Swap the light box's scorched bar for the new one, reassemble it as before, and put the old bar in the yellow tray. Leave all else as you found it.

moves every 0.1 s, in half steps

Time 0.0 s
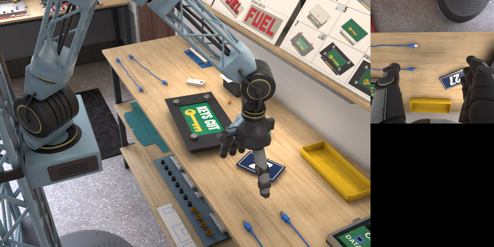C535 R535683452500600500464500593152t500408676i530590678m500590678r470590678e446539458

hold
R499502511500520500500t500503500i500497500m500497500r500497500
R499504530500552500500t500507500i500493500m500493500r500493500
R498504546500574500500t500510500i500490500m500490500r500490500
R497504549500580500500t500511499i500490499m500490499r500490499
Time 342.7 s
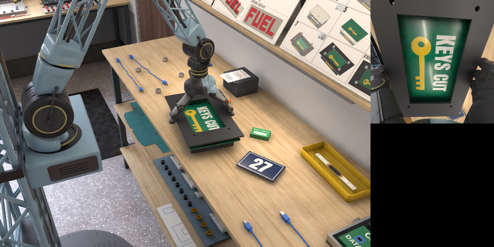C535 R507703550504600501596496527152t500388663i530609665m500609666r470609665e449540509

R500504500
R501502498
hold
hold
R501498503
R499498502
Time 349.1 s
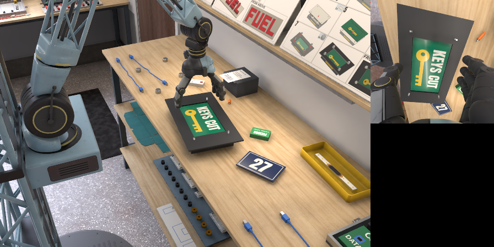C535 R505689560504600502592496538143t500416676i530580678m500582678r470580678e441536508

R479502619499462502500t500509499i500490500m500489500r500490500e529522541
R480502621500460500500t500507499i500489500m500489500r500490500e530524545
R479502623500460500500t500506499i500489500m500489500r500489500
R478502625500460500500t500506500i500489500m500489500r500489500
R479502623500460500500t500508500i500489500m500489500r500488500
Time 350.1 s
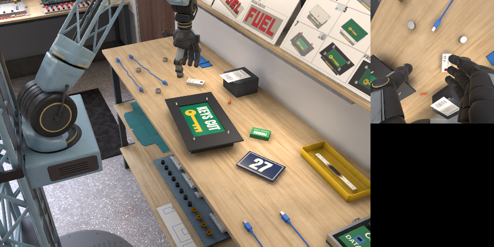C535 R493690627500600501540499592086t500439676i530547678m500548678r470547678e456555538

R480504621502462501500t500511500i500488500m500489500r500488500
R482508618500462500500t500510500i500488500m500488500r500488500
R484528599501464498500t500510500i500489500m500488500r500489500
R487548574501468498500t500511500i500495500m500495500r500495500
R492560540503474499500t500512500i500495500m500495500r500495500
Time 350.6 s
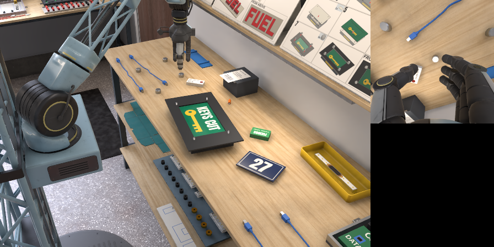C535 R488698656500600499504501600055t500454676i530531678m500532678r470531678e460573557

R497558516503480499500t500512500m500496500e521538517
R499536502503488499500t500512500r500498500
Rt500502500i500498500r500498500
Rt500507498i500496499m500495499r500496499
Rt500503500i500501500m500500499r500501500
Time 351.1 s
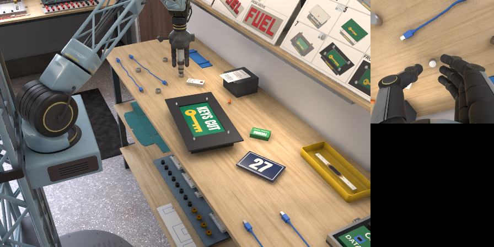C535 R488704657500600500497500600038t500465676i530527678m500527678r470527678e463578559

Rt500502500i500501500m500499500r500500499
R501500498t500507499i500498500m500498500r500498500
Rt500501500i500501500m500501500r500501500
Rt500502499i500499500m500501500r500500501
Rt500500501i500502500m500502500r500502500
Rr500501500
Rr500501500
hold
R500502500i500499500r500499500
R500520500
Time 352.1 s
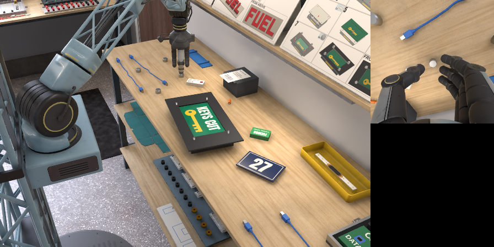C535 R488704657500600501497499600035t500469676i530528678m500528678r470528678e463578559

R500538500
R500544500
R498534499
R498518499500500500500
hold
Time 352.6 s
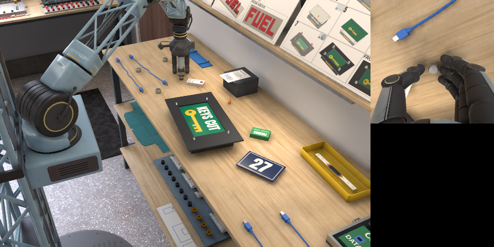C535 R488713657500600500497500600035t500469676i530527678m500528678r470527678e464582562

hold
Rt500503499i500499500m500499500r500499500
Rt500506499i500496500m500496500r500496500
Rm500492500
Rt500505500i500496500m500496500r500496500
Rt500504500i500496500m500496500r500496500
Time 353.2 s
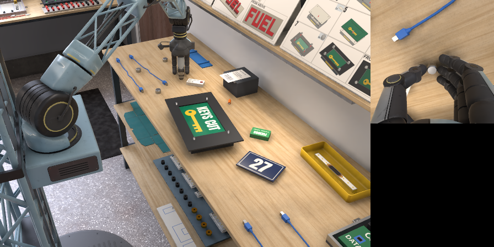C535 R488713657500600500497500600025t500475676i530523678m500523678r470523678e464582562

Rt500504500i500496500m500496500r500496500
Rt500499500i500496500m500501500r500496500
Rt500501500i500501500m500499500r500501500
Rt500504499i500501500m500498499r500500499
Rt500507498i500500499m500496499r500499499
hold
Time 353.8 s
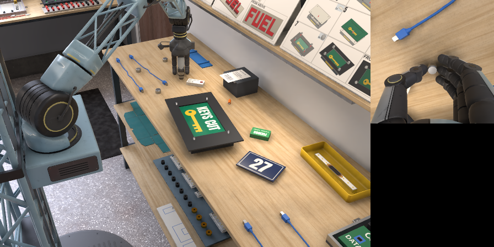C535 R488713657500600500497500600023t500477676i530521677m500523678r470520677e464582562

Rt500506498i500498500m500495499r500498500
hold
hold
R500480500500496500500i500499500m500493498
R500458500500488500500r500499500
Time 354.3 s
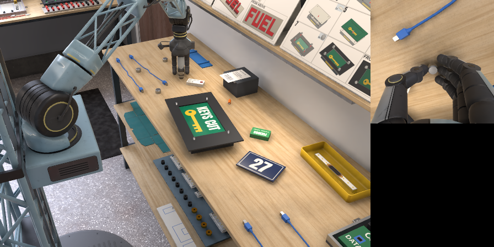C535 R488712657500600500496500600022t500478675i530519677m500523679r470518677e464582561

R501426498500480500500
R503406493500474500500
R508414473500472500500
R516440448498474499500
R526470417497472501500
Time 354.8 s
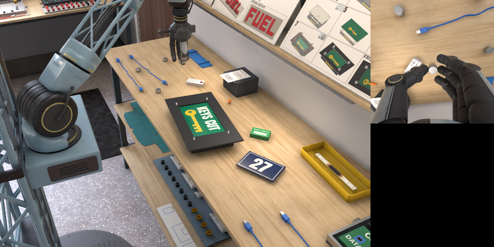C535 R489693654500600501475499597022t500478675i530519677m500523679r470518677e463571551

R534490392499468502500
R538500378499466502500
R539500377500464500500e524466407
R537500380500464500500e522470407
R538500378499464502500
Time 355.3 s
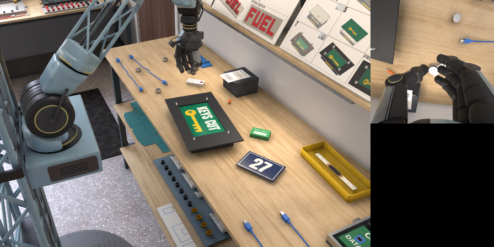C535 R500691621501600501444500583022t500478675i530519677m500523679r470518677e469560527

R538500378497464501500
R538500378497466501500
R538500378500466500500
R540500378500464500500
R538502378497464501500
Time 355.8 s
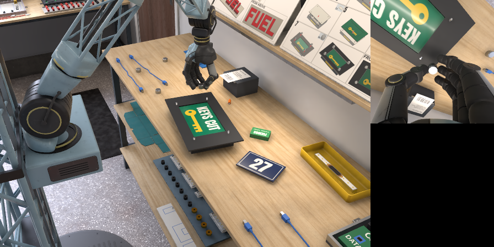C535 R510691587500600501419500559022t500478675i530519677m500523679r470518677e470553502

R537502380497466501500
R538500378500466500500
R538500378500464500500e498496411
R540500379498464499500e499500413
R539500381497466501500
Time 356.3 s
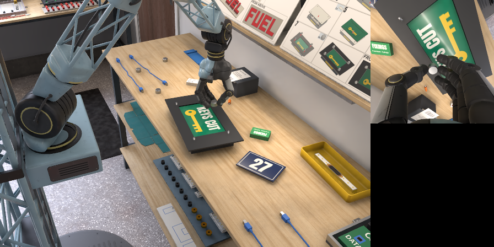C535 R521691555500600500404500528022t500478675i530519677m500523679r470518677e470551479

R536500382499466502500
R535502388500466500500
R528502409498474499500
R518500438498482499500
R508500469
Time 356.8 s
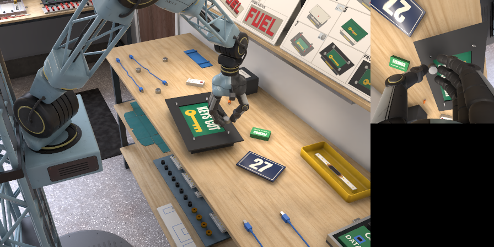C535 R529691529500600500400500502022t500478675i530519677m500523679r470518677e467552460

R503500488500498500500
hold
hold
R503516493498500499500
R507530486t500504499m500492497
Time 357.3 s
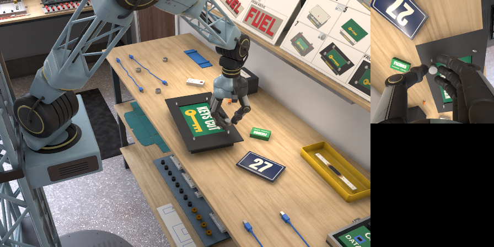C535 R530692527500600500400500501022t500478675i530519677m500523679r470518677e468552459

R506530487
R502520496
R500512500
R502506501
hold
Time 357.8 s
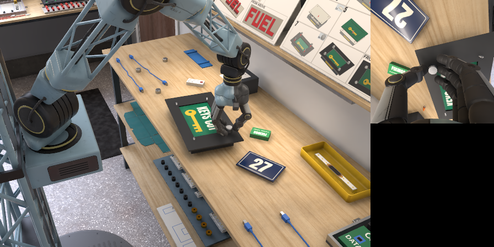C535 R531698525500600500400500501022t500478675i530519677m500523678r470518677e471555459

R499500502
R497502501
R498502499
R499500497
R502500496
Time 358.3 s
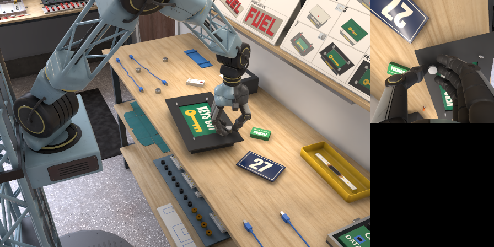C535 R531698525500600500400500501022t500478675i530519677m500523678r470518677e471554459

R503500499
R504502502
R501502503
R499502502
R500504500
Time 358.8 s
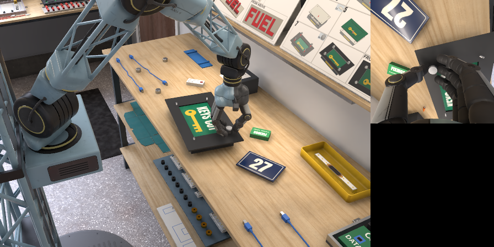C535 R531699525500600500400500501022t500478675i530519677m500523678r470518677e471555460

R500506500
Ri500499500
hold
hold
R501500498500540500500t500505499m500491498r500499500
R501496498500582500500t500509497i500497499m500489497r500497499
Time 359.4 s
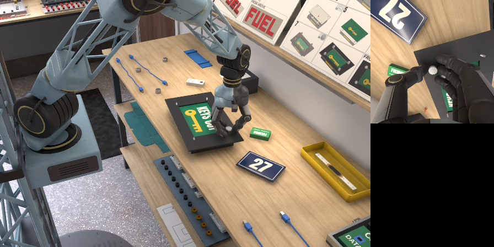C535 R531699525500600500401500512022t500478675i530518677m500523678r470518677e471554461

R500496500500596500500
R500498500500596500500t500510497i500496499m500488496r500497499
R498498499500596500500m500487496
R500498500500596500500
R500498500500596500500r500499500e487486536
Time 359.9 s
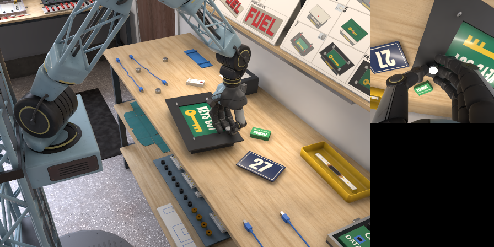C535 R531699525500600500449500586021t500480675i530514676m500524678r470514676e466548474

R499498502500596500500t500508497
R499500502500596500500t500507498i500501500m500489497
R499498502500596500500t500506498r500501500
R499498502500596500500t500505499r500501501
R501500503500594500500i500501501
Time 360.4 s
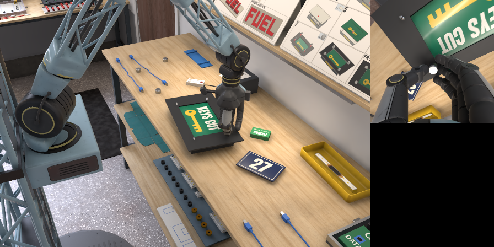C535 R530699525500600500528500596021t500479676i530515676m500523679r470514676e462545484

R502500501500594500500r500501501
R500500500500596500500t500505498i500502500m500492497r500501500
R500500500500596500500t500504498i500502500m500493498r500502500
R502500501500596500500t500503499m500494499
R501500503500596500500m500492498
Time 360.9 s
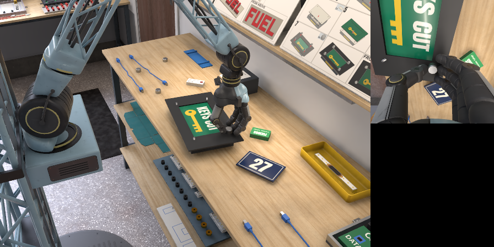C535 R530699525500600500596500528022t500478676i530517677m500522678r470516677e459543495

R499500502500596500500t500506498i500499500r500499500
R500500500500596500500t500509497m500491497
R500500500500594500500
R502500501500594500500i500499500e493502530
R502500501500594500500t500507498
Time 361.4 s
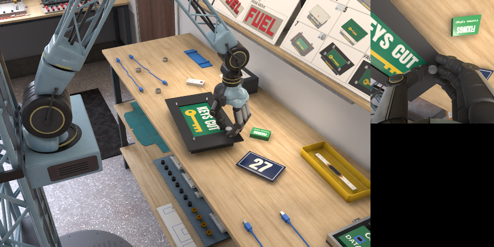C535 R530699525500600500581500442021t500478676i530516677m500522679r470516677e456543504

R502500501500596500500t500506498
R502500501498596499500m500492497
R502500501498596499500t500505498i500501500m500492498r500501500
R502500501500596500500
R503502499500596500500
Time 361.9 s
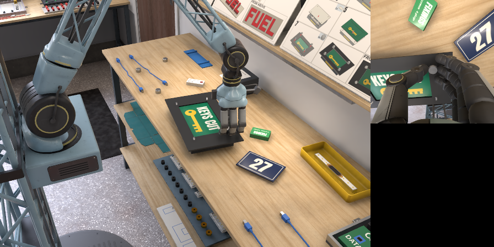C535 R531699526500600500503500400021t500478676i530516677m500523679r470516677e453544514

R503502499500596500500m500491497
R501500498500596500500t500506498m500490497r500499500
R501500498499586502500t500504499m500493498
R502500501499546502500t500501500m500498500r500499500
R502502501500504500500t500499500m500501500r500501500
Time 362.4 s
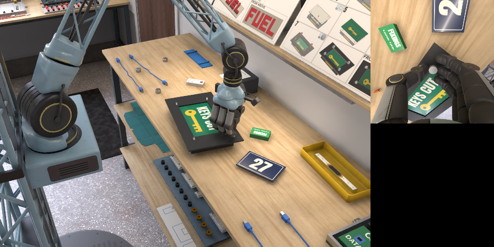C535 R531699525500600500434500425022t500479676i530517677m500524679r470516677e451546523

R500500500500478500500i500501500r500502500
R498500499500458500500t500498500i500502500m500500499r500503500
R497500501500432500500t500498500m500501500e507492466
R498500499500412500500t500496500i500504500m500503500r500504500
R500500500501404498500t500495500i500506501m500504500r500507501
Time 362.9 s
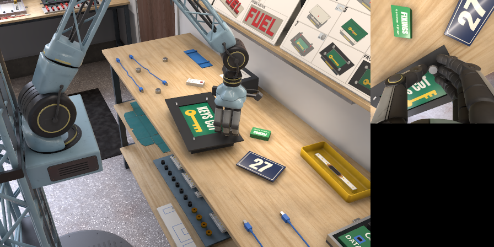C535 R531699526500600500468500405026t500476676i530518677m500525679r470518677e453545517

R499500502501404498500i500506501m500502499
R498498499500404500500i500505501m500499499r500505501
R498498499500404500500
R498500499500404500500
R498500499500404500500i500501500r500501500
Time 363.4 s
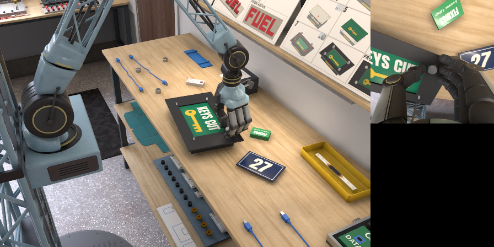C535 R530699526500600499564499423031t500472676i530525678m500527678r470525678e455543508

R498498499500404500500i500501500
R498498499500404500500
R499500497502404501500
R501500498502406501500
R501500498500406500500e512502457
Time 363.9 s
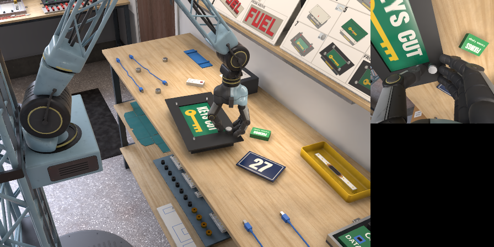C535 R530699525500600500600500503031t500472676i530526678m500527678r470526678e458543498

R498500499500404500500
R499500497500404500500
R501500498500404500500
R501500498500404500500
R501500498500404500500
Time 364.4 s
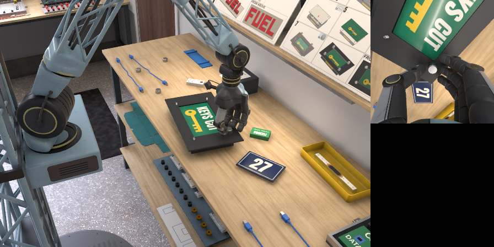C535 R530699525500600500558500581031t500472676i530526678m500527678r470526678e461544487

R501500498500404500500
R501500498500404500500
R501500498500404500500
R503500499500404500500
R502500501500406500500
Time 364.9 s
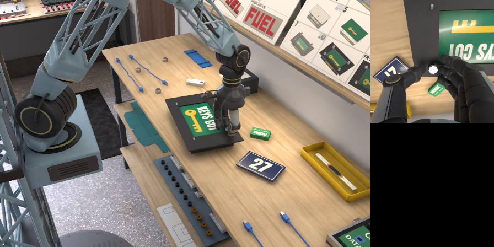C535 R530699525500600500480500598031t500472676i530526678m500527678r470526678e465547477

R502500501500406500500
R502500501500404500500e520520449
R500498500500404500500t500501500i500499500m500498500r500499500
R500500500500404500500t500505500i500496500m500495500r500496500
R502500501500404500500i500495500m500495500r500495500
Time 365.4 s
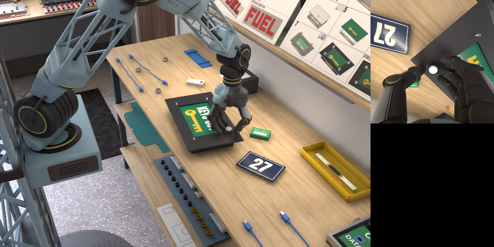C535 R531699525500600500407500536029t500473676i530525678m500525678r470525678e469552464

R502500501500422500500t500505500i500495500m500494500r500495500
R501500498500462500500t500501500i500499500m500499500r500499500
R500500500500490500500t500503499m500497499
Rt500506498i500498499m500495498r500498499
Rt500511496i500495498m500492497r500495498
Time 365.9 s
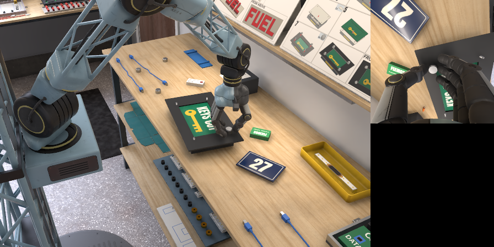C535 R531699525500600500400500500024t500477676i530522678m500524679r470522678e471555459

R500500500500520500500t500510496
R500502500500558500500t500510496i500495499m500490497r500495499
R498502499500586500500t500509497
R498500499500594500500m500489497
R498500499500596500500
